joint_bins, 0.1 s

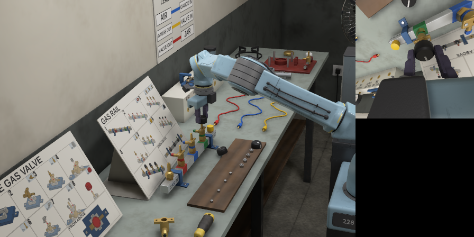R joints 80 64 -64 71 30 91 114, -136 -600 139, 0 -1 -100, 98 -21 0, 36. Torso joints 530. Base. Camera 1588 69 925, -84 -38 -39, -39 92 -5

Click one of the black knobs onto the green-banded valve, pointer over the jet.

128 129 128 128 129 127 128 1 128 128 128 128
